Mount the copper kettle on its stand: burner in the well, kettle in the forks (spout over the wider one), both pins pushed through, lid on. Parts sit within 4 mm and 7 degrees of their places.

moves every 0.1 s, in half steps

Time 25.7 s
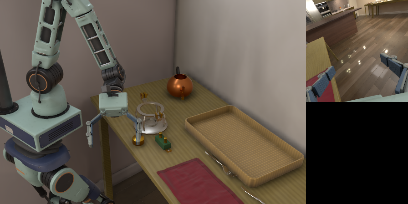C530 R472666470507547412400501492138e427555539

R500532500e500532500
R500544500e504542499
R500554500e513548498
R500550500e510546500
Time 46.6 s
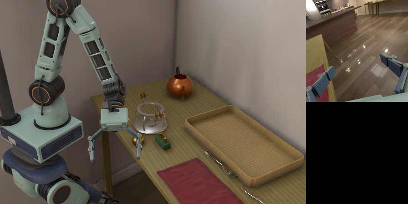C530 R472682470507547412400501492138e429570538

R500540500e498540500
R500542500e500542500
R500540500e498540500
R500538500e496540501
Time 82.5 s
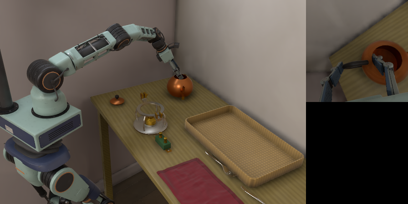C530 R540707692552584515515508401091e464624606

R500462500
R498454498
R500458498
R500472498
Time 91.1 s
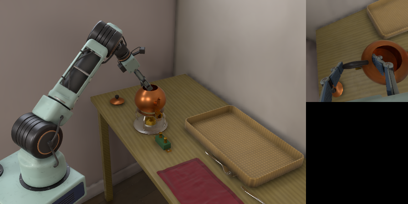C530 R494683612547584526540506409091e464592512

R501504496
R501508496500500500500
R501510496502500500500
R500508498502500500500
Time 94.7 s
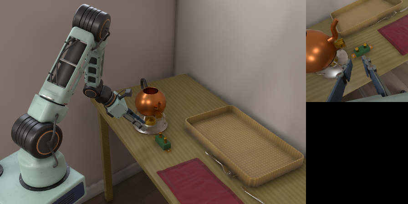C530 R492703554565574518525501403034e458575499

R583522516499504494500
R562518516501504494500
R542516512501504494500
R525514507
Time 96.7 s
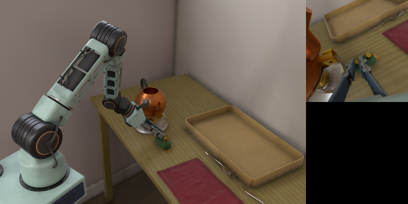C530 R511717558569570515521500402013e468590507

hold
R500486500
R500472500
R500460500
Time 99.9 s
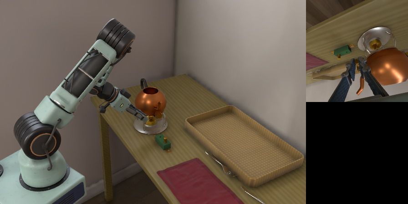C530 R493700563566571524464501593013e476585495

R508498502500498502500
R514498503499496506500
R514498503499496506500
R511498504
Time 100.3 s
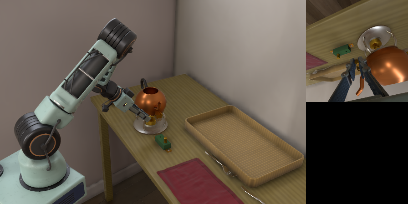C530 R496700564563573525462500593013e477584492

R509500504
R509502504
R507506503
R507512503
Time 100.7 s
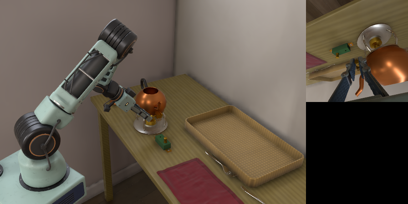C530 R497700565564573525463500593013e477584492

R507514503
R509514504498500502500
hold
hold
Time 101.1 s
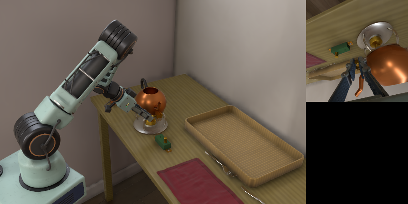C530 R499701565565572525463501593013e477585493

hold
R508512502497498507500
R515514505496498509500
R517514505
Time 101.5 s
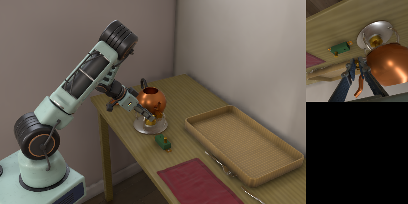C530 R500700566563573525462501592013e478585492

R511516504
R509516504
R509514504
R506508501
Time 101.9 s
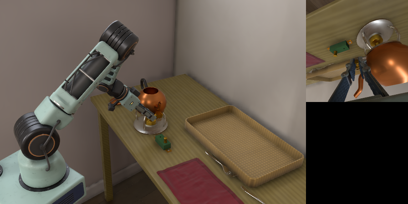C530 R502700566563574525462501592013e479585492

R500502500
R498502498
hold
R498502500
hold
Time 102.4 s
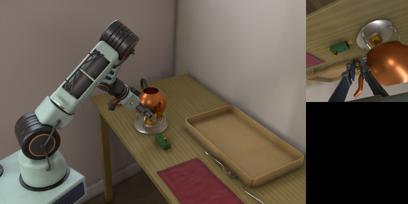C530 R502700566562574525462501592013e478585491

R498502500500500500510
R498502500500500500507
hold
hold
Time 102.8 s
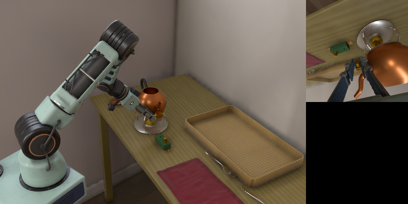C530 R501701566562574525462501592020e478585492

R500498500
R491496496
R481492492
R470486488
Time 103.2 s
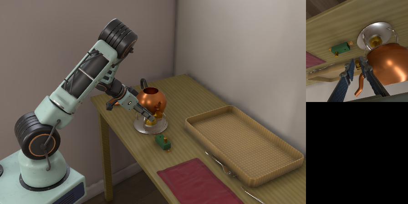C530 R499699565562574525462501592020e477584491

R465486481
R472494464e495484485
R488504447500500502500
R516514438
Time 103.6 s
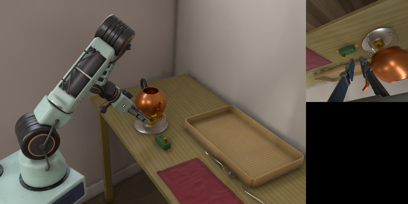C530 R494699556561575525462500592020e476580488

R538524438498502502514
R558530452497502504500
R571530471
R563526488500500502500
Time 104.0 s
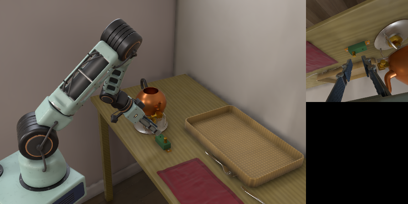C530 R508705547560576524463501593034e481581481

R549522497
R532516502
R518514501500500502500
R508508502
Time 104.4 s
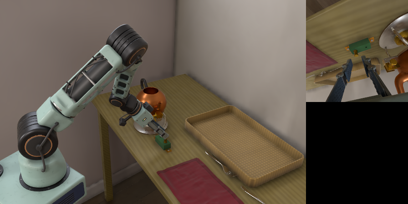C530 R514709547559577524462500593034e485584479

hold
hold
R504508503
R507518503
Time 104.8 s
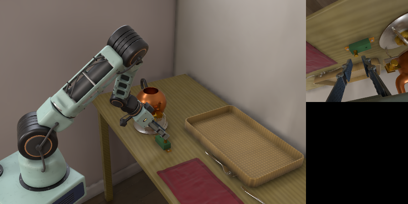C530 R515710548559577524462500593034e486585480

R507526503
R509528504
R507524503
R506518503
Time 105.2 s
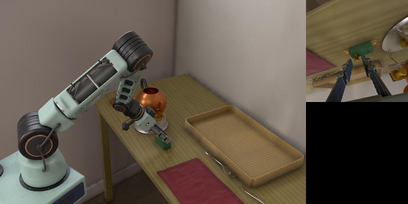C530 R516715548559577524462500593034e489590482

R504512503
R504508501500500498466
R502504500
R500502500
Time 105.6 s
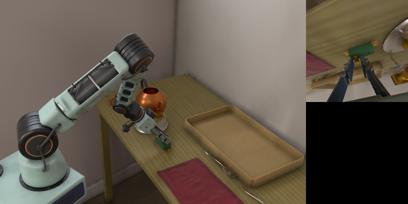C530 R517717549560576524462501593018e490592483

hold
hold
hold
R500488500
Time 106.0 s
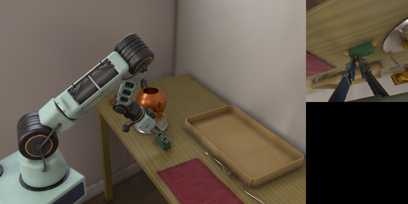C530 R517717548560576524462501593013e490592483

R500474500
R498456500
R492444500498498500500
R471446505491488496500
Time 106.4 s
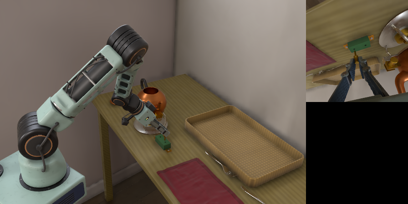C530 R515706549560576524460502592013e485585480

R448456506481476490500
R430470513470462484500e459470523
R421478520463450481500
R416488523459444480500
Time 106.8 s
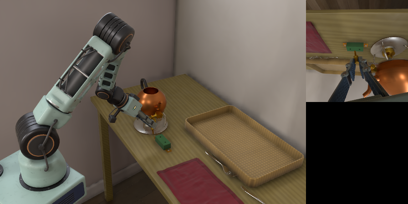C530 R500700552561575526436528571013e476577484

R418492525457444478500
R423494530457446478500
R422496536457446478500
R425498543457446478500
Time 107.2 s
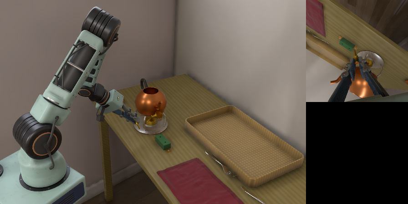C530 R482699559563572528422557526013e465576494

R428500547458446476500e466516551
R433502552458446476500e470520549
R438502557458446476500
R447502565458446476500
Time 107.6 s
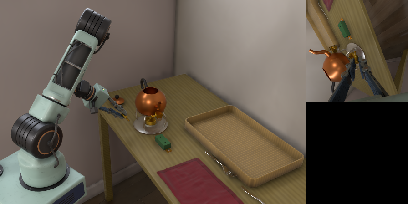C530 R468699570564570531435571474013e457580505

R454504573456446473500
R469506578456446473500
R483504580456446473500
R501502582458448474500e490534533
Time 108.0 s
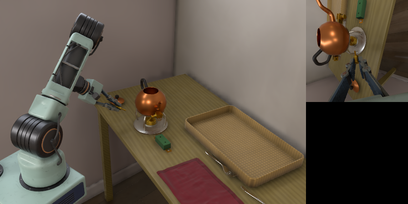C530 R462700585565568533464566435013e450586515

R517504583457448471500e498536530
R537504574457448471500
R551502565457448471500
R552500549459450472500
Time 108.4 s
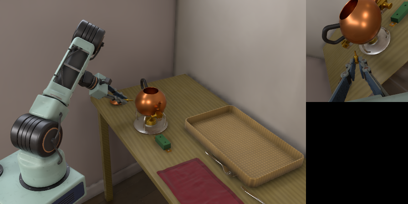C530 R470701603566566536512539408013e450593521

R545498531462454474500
R535498519471466480500
R522500510482480486500
R509500504491490492500
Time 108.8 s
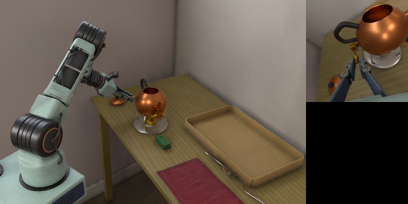C530 R476701607567564538536517408013e451595521

hold
hold
hold
R506500503499502504500
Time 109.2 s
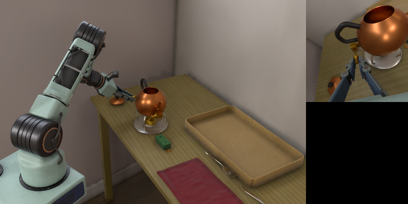C530 R476701607567564539537517409013e451595521

R511498504497504506500
R513498505
R509500504
R509500504
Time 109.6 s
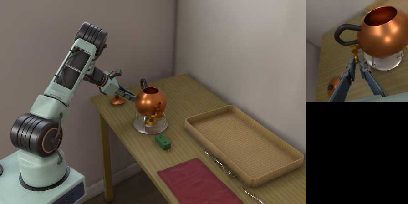C530 R478701609566566537535517408013e452595521

R509500504e511506498
R510506502
R508512502
R510512502
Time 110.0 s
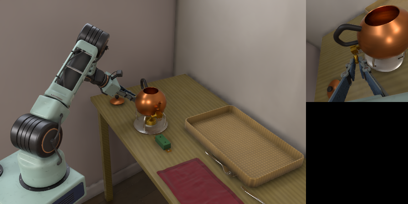C530 R480702609566566537535517408013e453597521

R512508502
R510506502
hold
hold
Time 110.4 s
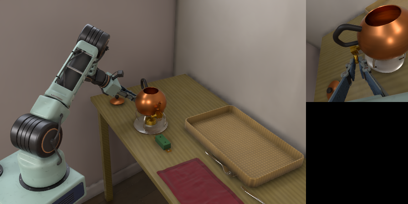C530 R481702610566565537535517408013e454597521

R510508502497498506500
R515508505496496509500
R517508505
R516510503500498500500
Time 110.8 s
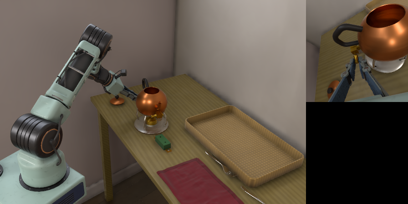C530 R482702611563569537536517408013e456597520

R514510503
R512510502
R514510503
R512508500
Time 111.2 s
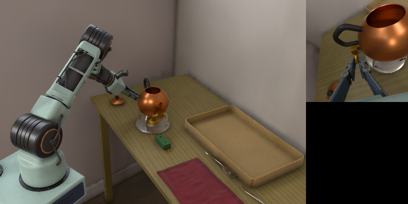C530 R484702611563568538536518408013e456597520

R506502499
R500496498
hold
R500496498
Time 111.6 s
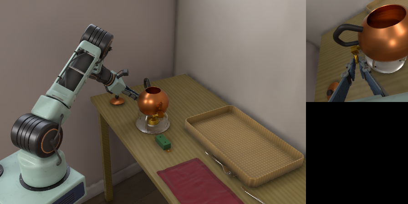C530 R484702611562569538537517408013e456597520

hold
hold
R500496498500502498510
R500496498500502498507
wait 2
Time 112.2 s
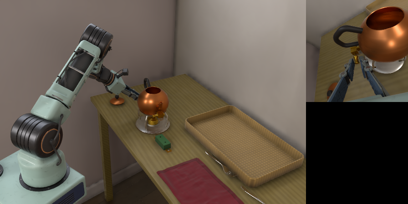C530 R484701611563568537536517408021e456596520

R493498497
R483494493
R470488488
R458484486502500502500
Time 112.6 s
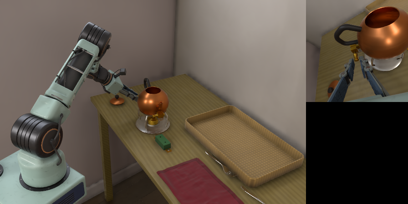C530 R481700609563568537536517408020e455594519

R455480500508504510500
R465476524521510520500
R477478545528516534500e523496484
R492478553534520545500e541502479
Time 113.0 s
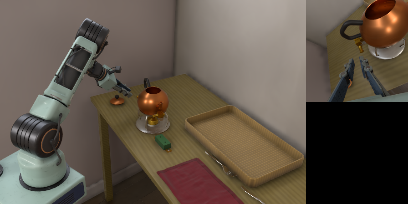C530 R473695613555572542526534409020e455591517

R501476557535524553540e547506478
R507476558532528557540e551514479
R519474552526530558540e555524480
R531474542520530557540e559532479
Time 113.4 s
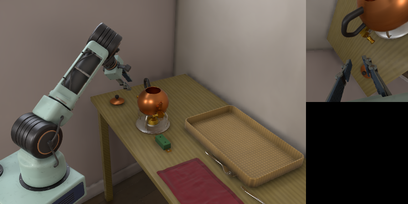C530 R473691624536579550493555417038e466595513

R543474522514532556540
R549476497508534554500
R550482475502536551500
R544488462499536549500
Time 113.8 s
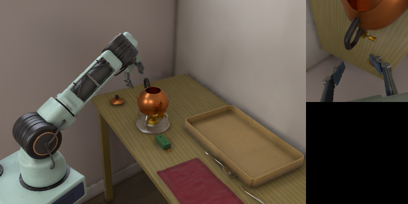C530 R484685626512586549445547431084e478601507

R538496452493538546500
R534500448487540544500
R526508448484540540500
R524516452483538533500e521520488
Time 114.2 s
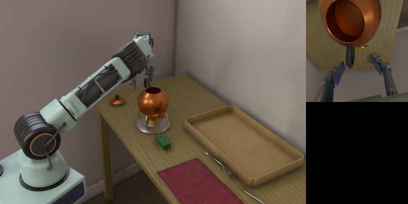C530 R491684616498591541418522448084e486604501

R517520465483532525500
R510522480487522516500
R501516494493512507500
R500508498
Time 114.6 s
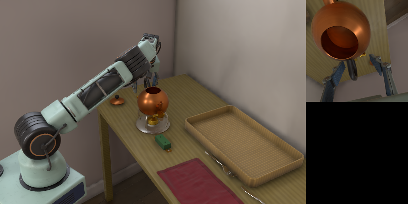C530 R494689610490594532406502466084e487608502

hold
R500500500500500500500
hold
R500506502
R499518506500498498500
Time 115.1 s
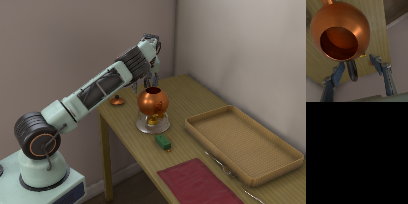C530 R494689610490594532406502467084e487608502

R498532512501498496500
R495544515501498496500
R495544515501500496500
R498532512502500498500
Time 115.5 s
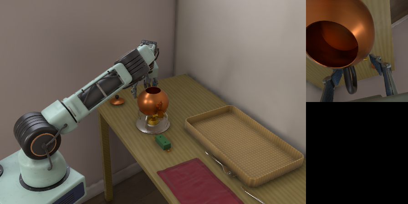C530 R493698613492594532406504465084e486612505

R499518506502500500485
R502510502500500500500
R500506502
hold
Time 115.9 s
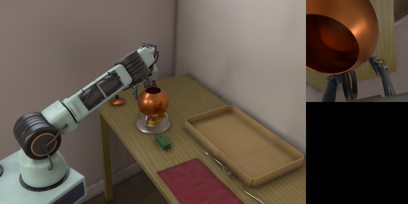C530 R493701614492594533406504465069e486614506

R500500500500500502500
R500500500499502504500
R500498500499502506500
R500498500497502506500
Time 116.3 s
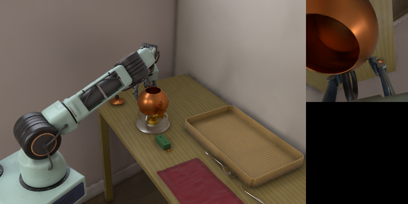C530 R493701614490594532406502466069e486615507

R502498500497500506496
hold
R504500503500500500491
R504500503
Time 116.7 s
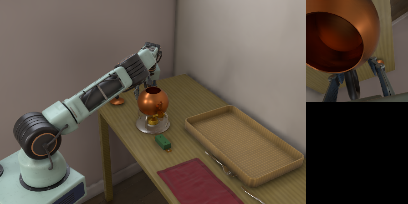C530 R494700614488594531406499466061e486617508

R502502502500500500492
R504502503
hold
hold
